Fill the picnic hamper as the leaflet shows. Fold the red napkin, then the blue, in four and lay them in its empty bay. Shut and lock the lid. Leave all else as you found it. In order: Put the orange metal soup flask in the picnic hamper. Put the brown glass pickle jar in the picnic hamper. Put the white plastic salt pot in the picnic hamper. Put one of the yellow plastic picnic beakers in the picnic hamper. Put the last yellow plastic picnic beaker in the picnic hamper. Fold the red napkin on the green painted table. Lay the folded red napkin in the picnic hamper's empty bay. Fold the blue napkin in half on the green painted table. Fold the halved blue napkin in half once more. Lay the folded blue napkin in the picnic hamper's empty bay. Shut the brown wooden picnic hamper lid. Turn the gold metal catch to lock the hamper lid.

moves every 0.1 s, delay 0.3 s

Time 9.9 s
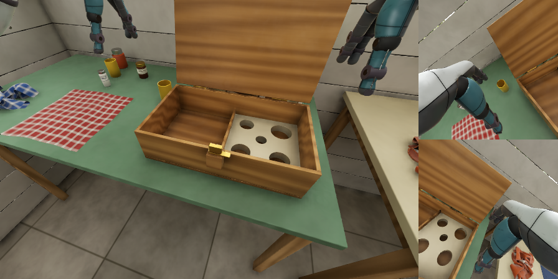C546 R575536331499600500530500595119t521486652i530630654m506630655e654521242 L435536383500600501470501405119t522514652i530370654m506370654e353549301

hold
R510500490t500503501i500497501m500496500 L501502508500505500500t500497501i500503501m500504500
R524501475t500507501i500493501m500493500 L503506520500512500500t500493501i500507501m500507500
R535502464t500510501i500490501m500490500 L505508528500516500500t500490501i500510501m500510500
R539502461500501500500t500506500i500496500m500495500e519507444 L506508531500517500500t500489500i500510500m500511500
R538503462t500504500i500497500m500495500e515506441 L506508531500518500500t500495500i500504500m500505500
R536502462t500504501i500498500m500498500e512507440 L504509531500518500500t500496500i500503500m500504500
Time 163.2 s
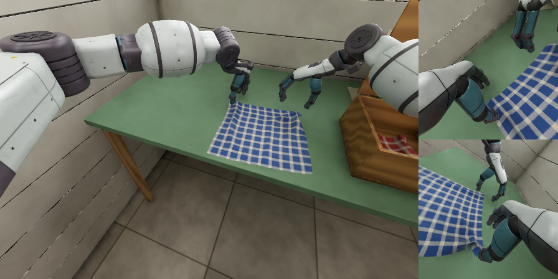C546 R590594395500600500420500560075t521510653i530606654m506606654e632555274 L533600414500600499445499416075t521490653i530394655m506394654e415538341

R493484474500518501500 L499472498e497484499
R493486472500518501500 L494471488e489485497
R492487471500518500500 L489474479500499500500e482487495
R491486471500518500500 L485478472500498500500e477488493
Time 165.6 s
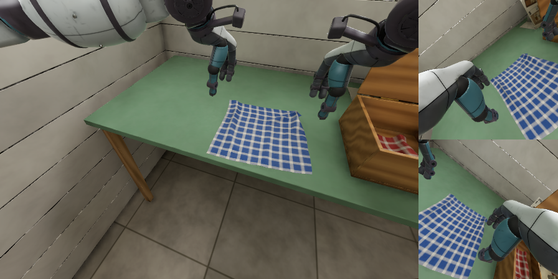C546 R575562342500600500527500596075t521510653i530606654m506606654e654533244 L510561368500600500454500411075t521490653i530394654m506394654e383519326

R499499498 L500499499
hold
hold
hold
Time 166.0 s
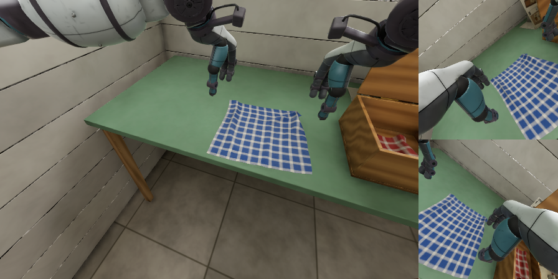C546 R575562342500600500527500596075t521510653i530606654m506606654e654533244 L510561367500600500454500411075t521490653i530394654m506394654e383519326

R504518509t500499500i500501500m500501500 L506518504500497500500t500501500i500499500m500498500
R507536518t500496500i500504500m500503500 L512536507500494500500t500503500i500497500m500497500
R509546522 L516547510500492500500m500497500e517515512
R509544522501500500500i500502500 L516545511500492500500e519514512
R508543520 L515543509500492500500e520516512
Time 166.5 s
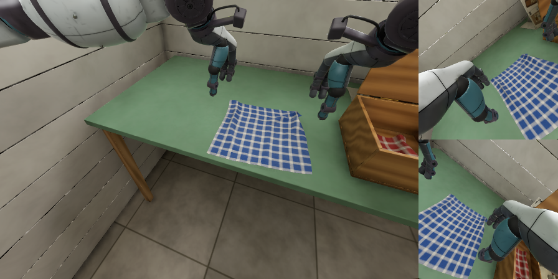C546 R575564343500600500527499596076t521510653i530606654m506606654e655534245 L511563368500600500455500411076t521490653i530394654m506394654e384520327

R508541520502500500500 L514543508500493500500e519517511
R507542519 L513543507501493500500
R506542517e498518501 L511542507501494500500
R504537510e499516499 L507536504
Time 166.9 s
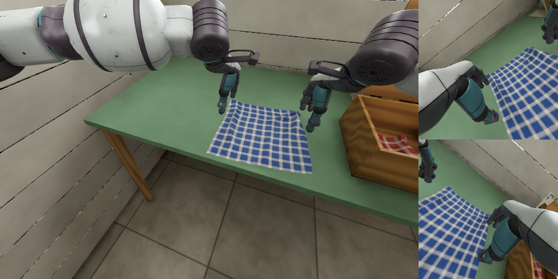C546 R579583352500600500527500596082t521507653i530609654m506609654e653543246 L517582372500600499466499406081t521493653i530391655m506391654e392526332

R502529504e500512498 L502528501
R500521500 L500520499
R500514499 L500513499
L500507500
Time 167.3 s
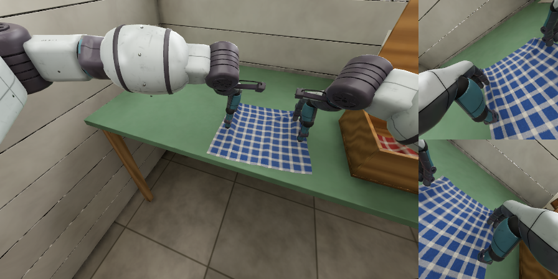C546 R581600358500600501526499596082t521507653i530609654m506609654e652550247 L522599374499600499473499404081t521493653i530391655m506391654e399534335

R500505500
hold
Li500499500
Rt500501500i500498500m500499500 Li500501500m500501501
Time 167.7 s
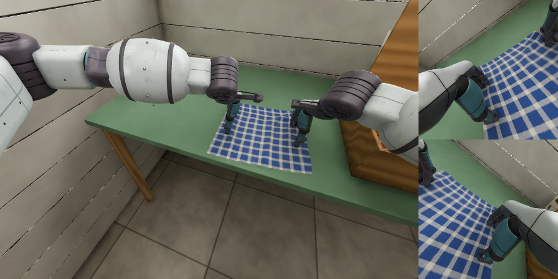C546 R582605359500600501527499596082t521507653i530609654m506609654e652553247 L522605375500600501473501404081t521493653i530391654m505391654e400537336

Rt500505500i500495500m500495500 Lt500496500i500505500m500505501
Ri500494500
Ri500494500m500495500 Lt500496500i500505500m500505500
R501504500t501505500i500494500m500495500 Lt500496500i500505500m500505500
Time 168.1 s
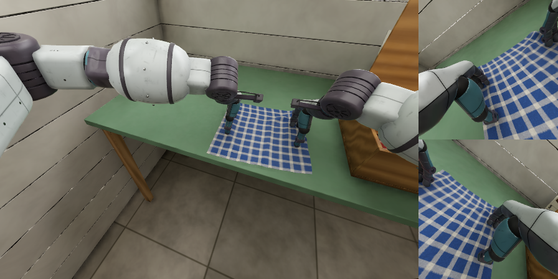C546 R582605359500600501527499596082t521507653i530609654m506609654e652553247 L522605375500600501473501404081t521493653i530391654m505391654e400537336

Rt501505500i500495500m500495500 Lt500496500i500505500m500505500
Rt500506500i500495500m500495500 Lt500496500i500505500m500505500
Rt500506500i500495500m500495500 Lt500496500i500505500m500505500
Rt500506500i500495500m500495500 Lt500496500i500505500m500505500
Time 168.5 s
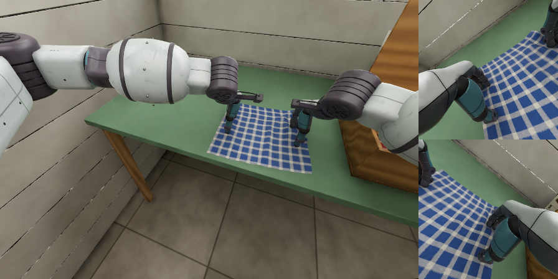C546 R582605359500600501527499596073t521508653i530601654m506601654e652553247 L522605375500600501473501404072t521489653i530398654m505396654e400537336

Rt500506500i500495500m500495500 Lt500495500i500505500m500505500
Rt501506500i500495500m500495500 Li500505500m500505500
Rt501506500i500495500m500496500 Lt500495500i500505500m500505500
Rt501506500i500495500m500496500 Lt500495500i500505500m500505500
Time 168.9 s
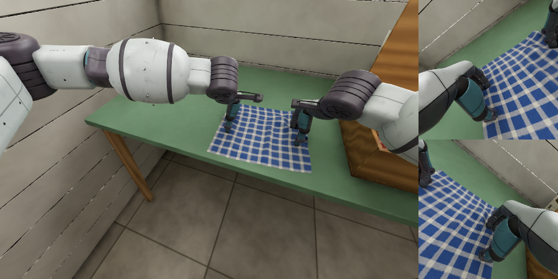C546 R582605359500600501527499596064t521511653i530596654m506595654e652553247 L522604375500600501473501404063t521486653i530403655m505402654e400537336

Rt500506500i500495500m500496500 Lt500495500i500505500m500505500
Rt500506500i500496500m500496500 Lt501495500i500505500m500505500
Rt500506500i500495500m500496500 Lt501495500i500505500m500505500
Rt501506500i500495500m500496500 Lt500495500i500505500m500505500
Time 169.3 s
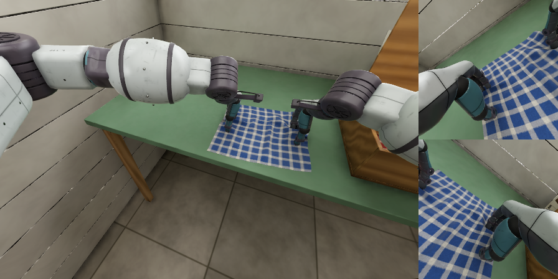C546 R582605359500600501526499596055t521515653i530590654m506590654e652553247 L522604375500600501473501404054t521482653i530407655m506408654e400537336

Rt501506500i500495500m500496500 Lt500495500i500505500m500505500
Rt501506500i500495500m500496500 Lt500495500i500505500m500505500
Rt500506500i500495500m500496500 Lt500494500i500506500m500505500
Rt500506500i500495500m500496500 Lt500494500i500506500m500505500
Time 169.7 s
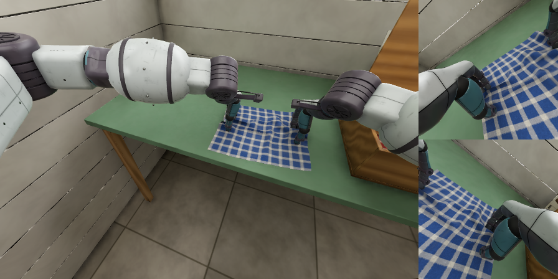C546 R582605359500600501527499596046t521519653i530585655m506585654e652553247 L522604375500600501473501404044t521477653i530412655m506415654e399537336

Rt500506500i500495500m500496500 Lt500494500i500506500m500505500
Rt500507500i500495500m500496500 Lt500494500i500506500m500505500
Ri500495500m500496500 Lt500494500i500506500m500505500
Rt501507500i500495500m500496500 Lt500494500i500507500m500505500
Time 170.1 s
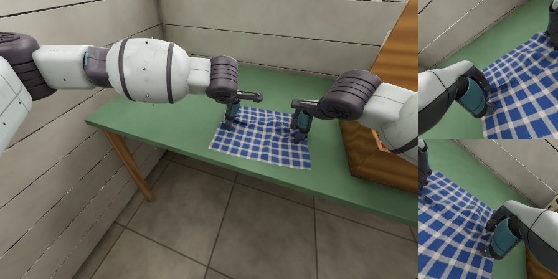C546 R582605359500600501526499596037t521522653i530579655m506580654e652553247 L522604375500600501473501404033t521472654i530417655m506421654e400537336

Rt501507500i500495500m500496500 Lt500493500i500507500m500505500
Rt501507500i500494500m500496500 Lt500493500i500507500m500505500
Rt500508500i500494500m500495500 Lt500493499i500507499m500505500
Rt500508500i500494500m500495500 Lt500493499i500508499m500505500
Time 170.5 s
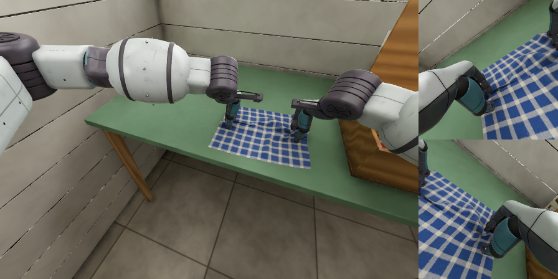C546 R582605359500600501526499596027t521527653i530573655m506574654e652553247 L522604375500600501473501404020t521466654i530424655m506427655e400537336

Rt500508499i500494499m500495500 Lt500493500i500507500m500505500
Rt500509499i500493499m500495500 Li500505500m500506500
Rm500495500 Lt500494500i500506499m500506500
Rt501507500m500495500 Lt500492499
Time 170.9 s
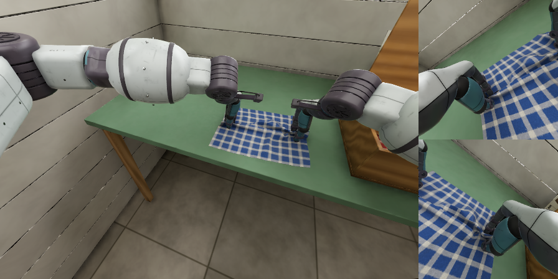C546 R582605359500600501526499596015t521533654i530566655m506569654e652553247 L522604375500600500473500404006t521460653i530433655m506433655e400537336

Rt501506500m500496500 Lt500491499
Rt501507500m500497500 Lt501491497i500505498m501503498
Rt501508500 Lt501486496i500509497m501505498
Rt501509499 Lt502480493i499512495m501506496
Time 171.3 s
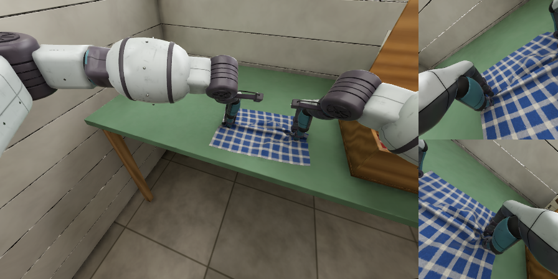C546 R582605359500600501526499596003t521538654i530561654m506563655e652553247 L522604375500600500473500404000t521457655i530437655m505438655e400537336

Rt501510499 Lt502480494
Rt501509498i500497499m500498499 Lm500506497
Rt501514496i500493497m500496498
Rt502519494i499489496m501495497
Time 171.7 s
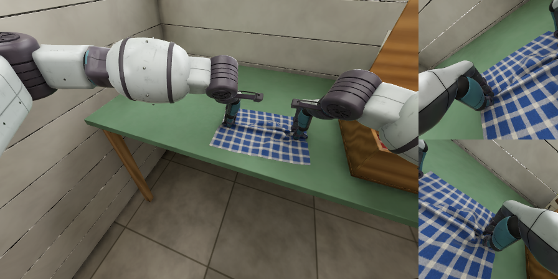C546 R582605359500600501526499596000t521542654i530561654m506561655e652553247 L522604375500600500473500404000t521456654i530438655m506438655e400537336

hold
hold
R501504501 L500503502
R501501501 L500500502
